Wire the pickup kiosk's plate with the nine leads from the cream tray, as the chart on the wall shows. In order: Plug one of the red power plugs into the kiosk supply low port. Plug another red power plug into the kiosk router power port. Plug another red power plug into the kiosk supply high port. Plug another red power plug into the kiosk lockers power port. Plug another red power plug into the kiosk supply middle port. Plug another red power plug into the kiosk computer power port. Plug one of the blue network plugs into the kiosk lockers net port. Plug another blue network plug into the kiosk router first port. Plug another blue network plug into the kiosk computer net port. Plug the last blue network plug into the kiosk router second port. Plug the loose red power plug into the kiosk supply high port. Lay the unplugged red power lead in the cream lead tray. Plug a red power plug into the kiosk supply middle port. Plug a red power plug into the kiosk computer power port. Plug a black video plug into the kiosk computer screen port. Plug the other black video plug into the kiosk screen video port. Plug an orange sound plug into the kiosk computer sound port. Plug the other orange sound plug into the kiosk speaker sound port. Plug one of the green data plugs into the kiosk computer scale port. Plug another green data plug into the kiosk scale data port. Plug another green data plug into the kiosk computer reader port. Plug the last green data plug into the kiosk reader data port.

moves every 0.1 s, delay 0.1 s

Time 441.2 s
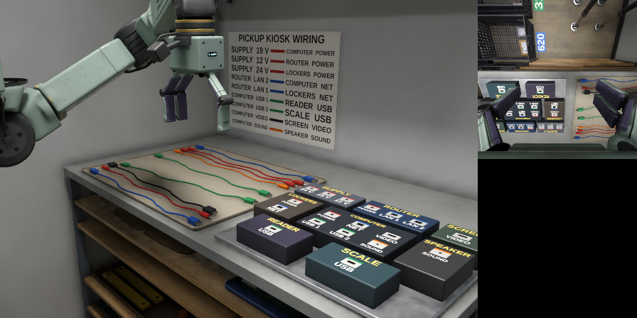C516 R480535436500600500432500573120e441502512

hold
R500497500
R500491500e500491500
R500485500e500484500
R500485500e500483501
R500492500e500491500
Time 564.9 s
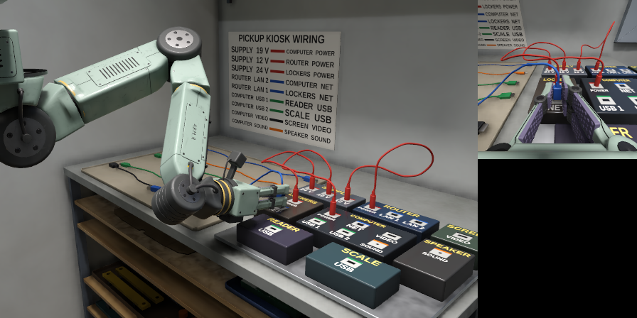C516 R516577464571522567568500427014e466509495

hold
hold
R501506500499501502500
R500502500500501501500
R500500500500501500500e499496498
R500499500
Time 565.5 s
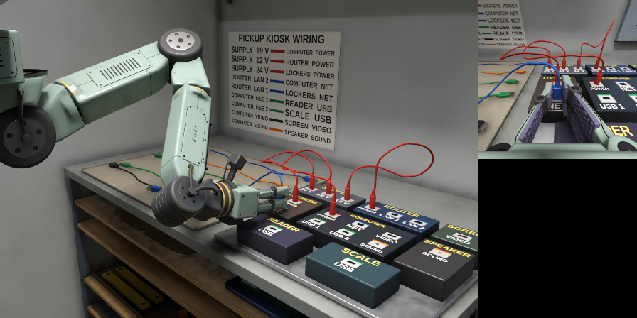C516 R516578464571522567568500427014e466510495

R500499500500500500500
hold
hold
R500500500
R500501500500500500511
hold
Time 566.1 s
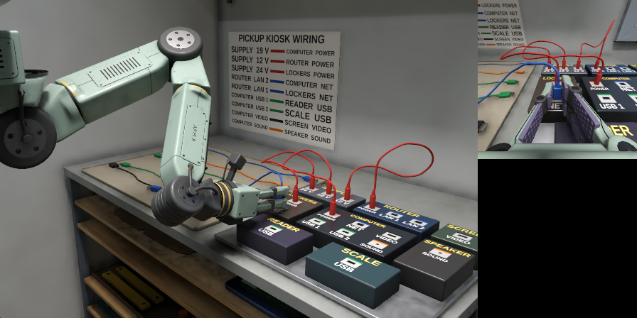C516 R516577464571522567568500427014e466509494

hold
R500500500
hold
R496497496498500502500
R491494493496500505500
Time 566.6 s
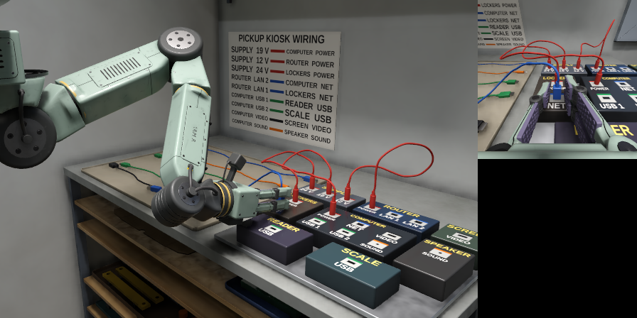C516 R516578464571522567568500427025e466509494

R489488491494501507500
R489483492492501509500
R489478494490502511500
R490473496489503513500e463486528
R491469500489504514500e458497535
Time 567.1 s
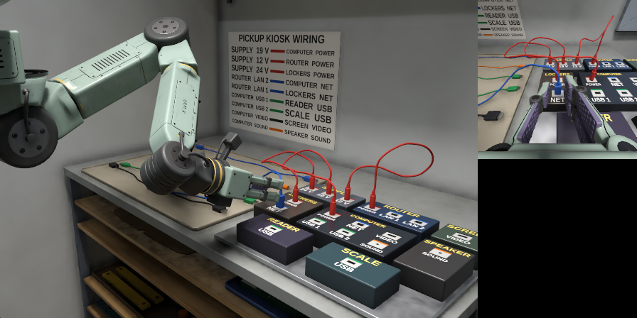C516 R511570460568540561567500426025e457502500

R492467503489504514500e456500534
R491465506489506513500
R489463508490508513500
R486461511491510513500
R485462513491512513500
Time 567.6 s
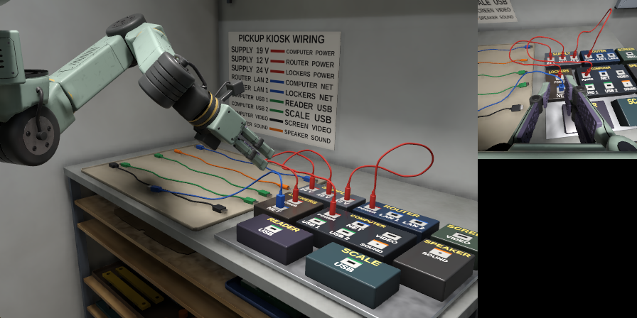C516 R505552461560566545559500419025e433501517

R483465515492513512500
R481470518494513512500
R477478521495513513500e466516514
R475488523495514513500e468519512
R472497526496514512500
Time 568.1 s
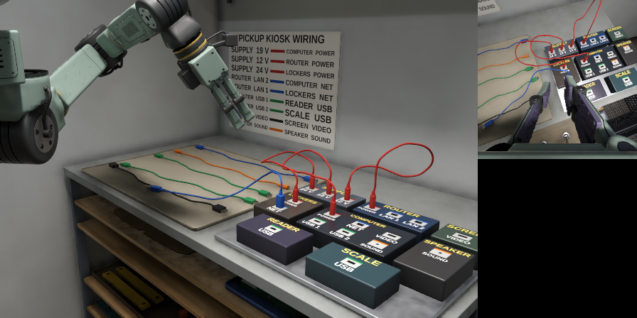C516 R495535469551584521539500408025e412508526

R469504528497514512504e465524510
R467510530497515513500e458515505
R467515530498515513511e456507500
R467519530499514513500e455503497
R467522530500514513509e459502495
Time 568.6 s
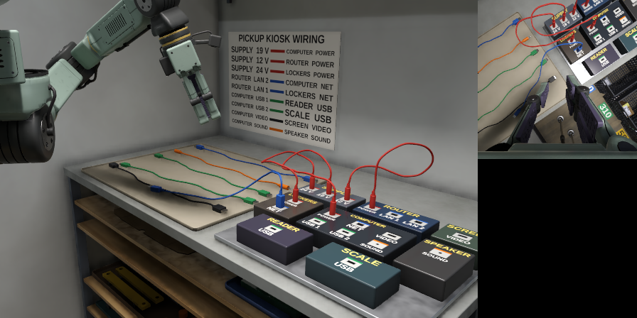C516 R479538483534594504513500401034e391517530

R467523529500515513500e463500493
R466524530501515513511e465497491
R467524530502514512500e467493489
R466524530502515512512e470490487
R467524530503515512500e473486486
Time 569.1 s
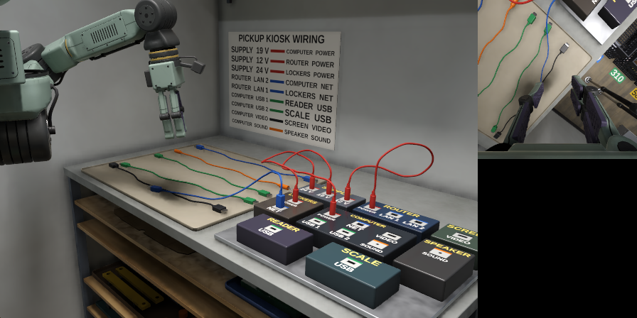C516 R461550499513599498485500401051e371517526

R467524530504515512510e478487487
R468525528504514512500e482493490
R471526525504514510504e485491489
R477528521504512508500e488495492
R483528516504510506500e493503497
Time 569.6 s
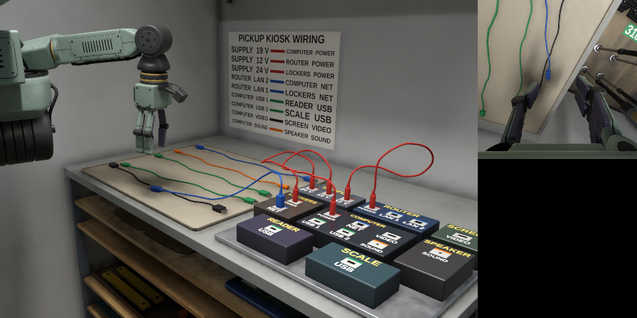C516 R444564514492600503460499409066e359513519

R489526511503508505500
R493521507502506503500
R497512503
R499504500501501500500
hold
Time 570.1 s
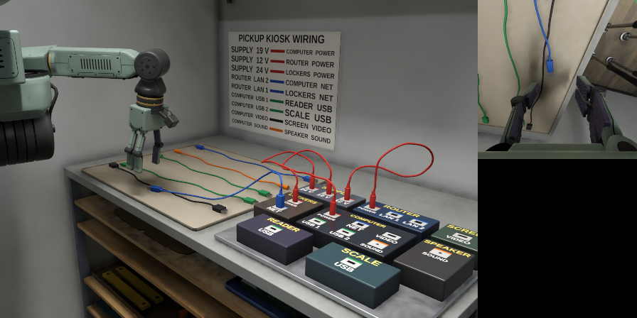C516 R438575519485599508448499415066e356515519

hold
R503504500500499500491
R507508500500499500479
R510511500500498500500
R510512499500498500470
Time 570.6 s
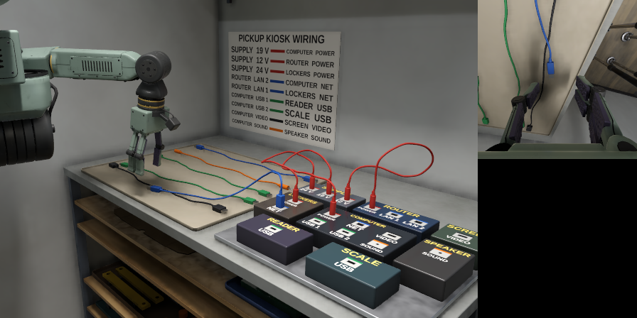C516 R439577519485599509448500414062e358516520

R511512499500498500500
R511512499500498500477
R510512499500498500500
R508511500500498500493
R505510500
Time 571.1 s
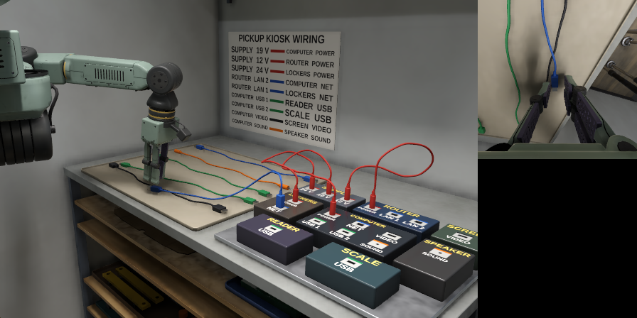C516 R445584519484598508452500412023e364518523

R502509500
R501509500
R500509500
R499507498
R499505497
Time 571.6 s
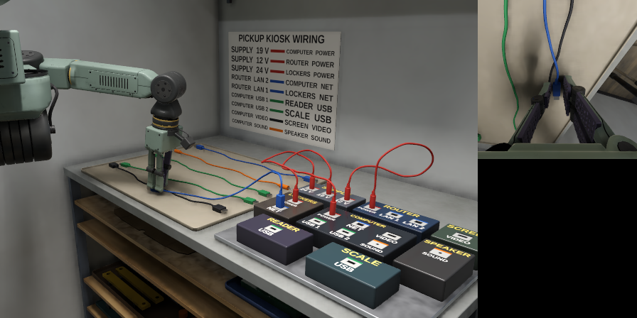C516 R446589519484598508453500412022e366520525

R498503496
R497502495
R496501494
R496500494
R498500496
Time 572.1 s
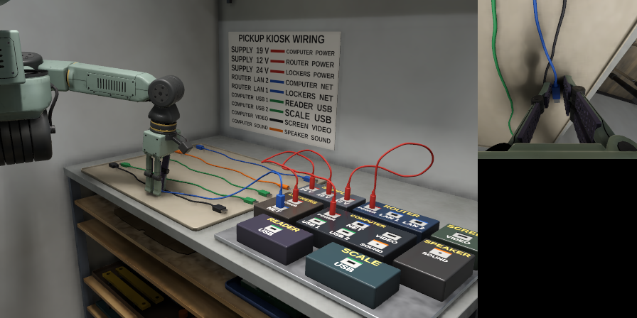C516 R445590517485598508453500412022e365521524

R499500498
R500502499
R500502501
R500502501
hold
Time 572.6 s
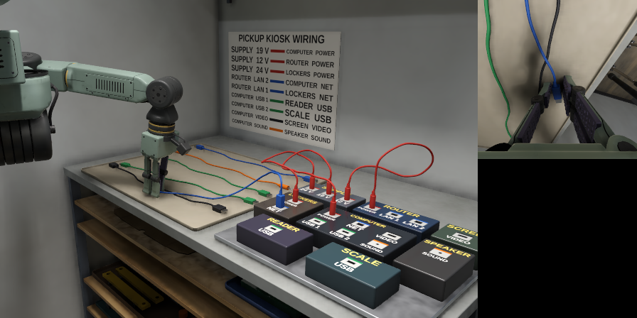C516 R444591515485598508453500412022e365521524

R500501500500500500487
hold
hold
hold
hold
